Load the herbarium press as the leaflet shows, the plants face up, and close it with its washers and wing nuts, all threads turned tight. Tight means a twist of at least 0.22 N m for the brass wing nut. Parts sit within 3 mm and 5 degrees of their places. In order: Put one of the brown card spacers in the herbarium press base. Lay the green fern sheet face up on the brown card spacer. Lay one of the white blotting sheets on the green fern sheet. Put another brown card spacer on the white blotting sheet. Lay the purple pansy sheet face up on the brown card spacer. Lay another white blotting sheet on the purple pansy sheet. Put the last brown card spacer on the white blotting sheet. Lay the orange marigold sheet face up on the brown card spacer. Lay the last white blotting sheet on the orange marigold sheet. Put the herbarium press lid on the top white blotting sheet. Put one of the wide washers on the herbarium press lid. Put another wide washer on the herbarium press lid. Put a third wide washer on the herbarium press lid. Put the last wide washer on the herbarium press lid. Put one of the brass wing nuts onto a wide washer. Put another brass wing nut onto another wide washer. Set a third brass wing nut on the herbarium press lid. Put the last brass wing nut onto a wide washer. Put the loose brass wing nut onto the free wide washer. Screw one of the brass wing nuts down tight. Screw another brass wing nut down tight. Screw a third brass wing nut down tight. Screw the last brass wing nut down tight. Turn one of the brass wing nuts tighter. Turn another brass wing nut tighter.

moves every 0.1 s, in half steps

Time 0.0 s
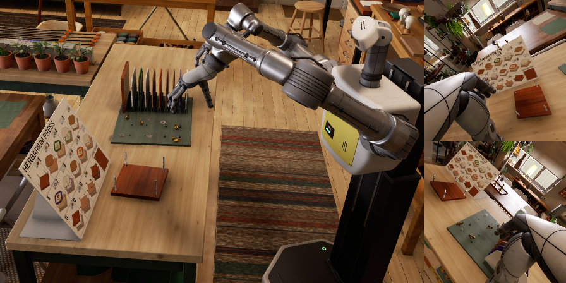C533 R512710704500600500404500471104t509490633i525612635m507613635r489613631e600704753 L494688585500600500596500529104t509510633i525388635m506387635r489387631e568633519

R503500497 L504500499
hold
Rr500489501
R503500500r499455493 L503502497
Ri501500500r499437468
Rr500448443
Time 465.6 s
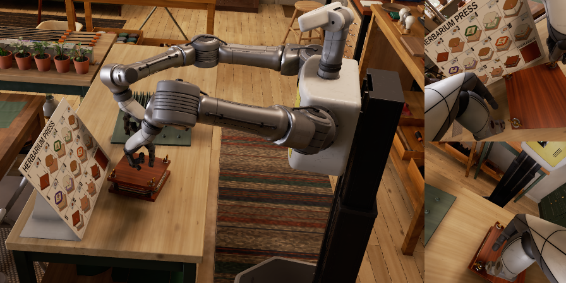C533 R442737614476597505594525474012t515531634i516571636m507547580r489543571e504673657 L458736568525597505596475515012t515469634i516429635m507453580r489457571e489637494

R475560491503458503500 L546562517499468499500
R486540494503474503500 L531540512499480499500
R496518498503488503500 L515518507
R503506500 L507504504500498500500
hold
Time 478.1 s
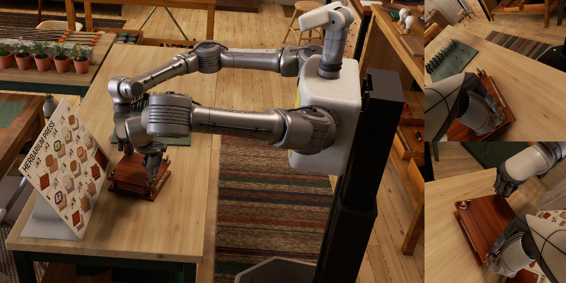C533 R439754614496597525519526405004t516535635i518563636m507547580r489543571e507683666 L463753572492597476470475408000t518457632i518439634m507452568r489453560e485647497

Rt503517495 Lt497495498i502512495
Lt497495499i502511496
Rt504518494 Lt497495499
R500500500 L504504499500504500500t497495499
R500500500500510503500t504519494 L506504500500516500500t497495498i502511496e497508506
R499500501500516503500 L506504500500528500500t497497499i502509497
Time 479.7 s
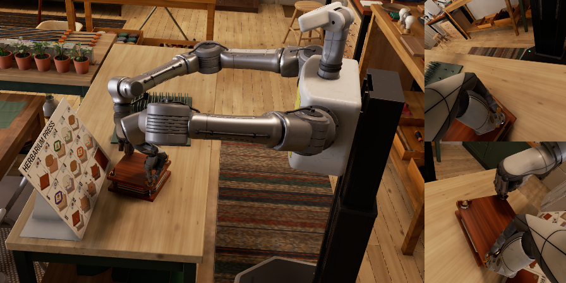C533 R439754614495597525522525406003t516536635i517563636m507547580r489543571e507683666 L463753572485597480442475422000t518457633i517437635m507452568r489453560e484652496

Rt505524491 Lt496499499i502511496
L503504500497506500500t496498499
L503504500497512500500t497494498i503515494
Rt505525491 L506502500499516499500t497492497i503517493
Ri501485495 Lt497490497i503518493
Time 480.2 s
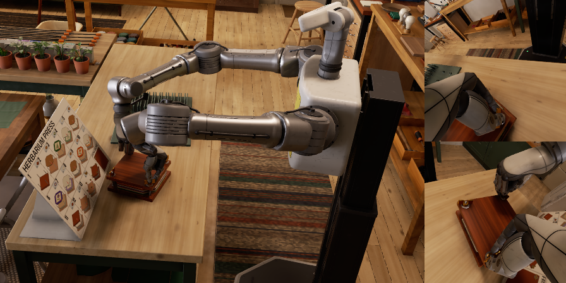C533 R439754614495597525522525406003t516536635i517563635m507547580r489543571e507683666 L463753572484597481439475425000t517458633i517437635m507452568r489453560e484653497

Lt497490497
Rt505526490 Lt497490497
Lt497492497
R499500499500502503500t505524491i500488496 Lt497494498i502513496
R499500499500492503500t504520492i499492496 L504504502497496500500t499498500i501504499e498494510
R500498500500482503500t504518492i498495496 L504504502497484500500t500501500i500499500e500490508
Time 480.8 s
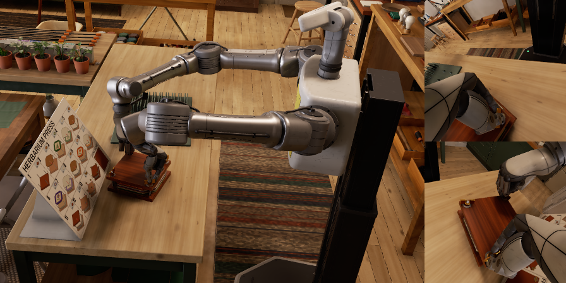C533 R439754614494597525525525407002t516537634i517564635m507547580r489543571e507683665 L463753572484597481440475424000t517457633i517436635m507452568r489453560e484652497

R501498499500476503500t503515492i497496496 L504502502499478499500
R503494497500474503500t503512494i498495497e492492477 L503498500499474499500t500501500
R504486496500474503500t502510495i497495497 L501492501500474500500t500501500i500499500
R506480497500478500500t501507497i497496498 L503484503501478501500t500503500i500497500
R506474497500484500500t501504498i497496498 L503476503501484501500t499508500i500494500m500501503r500501503
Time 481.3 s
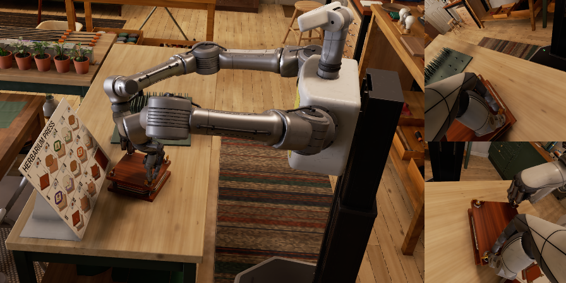C533 R438751614488597522548525416000t518546629i517565633m507547580r489543571e506682662 L463751572490597477461475412002t517461633i517433635m507452568r489453560e485648496

R506470500501486501500t499498501i496499499 L503472500500488500500t498508500i499496500m500501504r500501506
R503468506t498488504i497504501 L503468497m500499506r500501506e507478496
R498462510t497487504i498506502 L506458494m500499506r500501506
R495444515t498490503i499505502 L513436488t500501501m500500504r500502505
R492424521 L519414479500502500500t500501501m500500502e529456467
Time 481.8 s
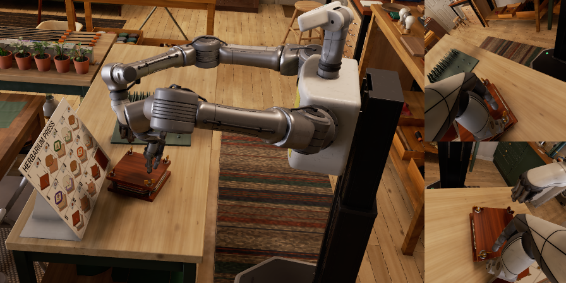C533 R437738616486597522551526418010t516532634i516569635m507547580r489543571e505676663 L465737569491597477464475410011t515469634i516430635m507452575r489456570e488640492

R489412527e496448490 L520408472i500499500m500500502r500501502e535452461
R489414529i500501500e496450484 L520416472m500500502e533460463
R489434527t500499500e495464480 L516440476499498499500m500500502
R491460520e495480477 L509468483499496499500i500501500m500500502
R494482511e493490479 L503488492i500501500m500500502
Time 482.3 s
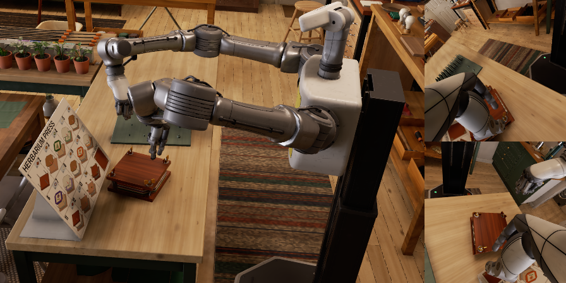C533 R433721622486597522551526418012t515530634i516570635m507547580r489543571e505665662 L468721563491597477465475410012t515469634i516429635m507453578r489457571e497630482

R500496503500500500500e496496484 L501498499
Re497500489 Lm499500502
hold
Lm500500501
hold
hold
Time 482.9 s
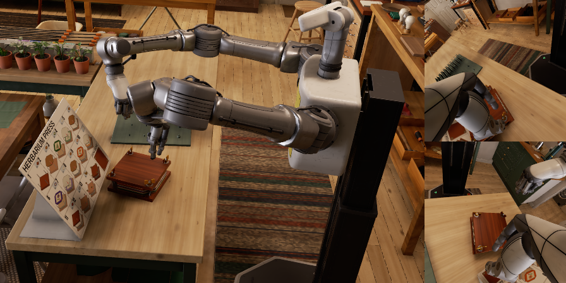C533 R433720622486597522551526418012t515530634i516570635m507547580r489543571e505665661 L468720563491597477465475410012t515469634i516429635m507453580r489457571e497630482

L504500502
hold
R507500502
hold
hold
hold
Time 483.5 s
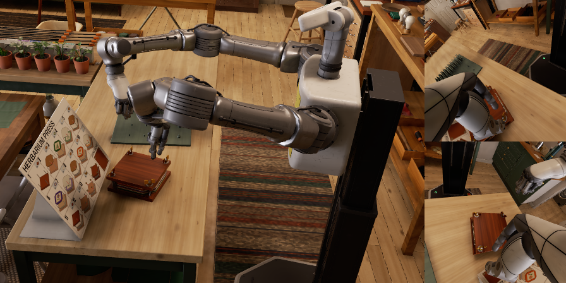C533 R434720622486597522551526418012t515530634i516570635m507547580r489543571e505665662 L468720563491597477465475410012t515469634i516429635m507453580r489457571e497630482

hold
hold
hold
hold
hold
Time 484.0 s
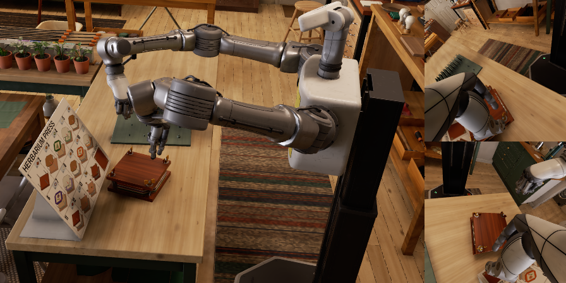C533 R434720622486597522551526418012t515530634i516570635m507547580r489543571e505665662 L468720563491597477465475410012t515469634i516429635m507453580r489457571e497630482

done
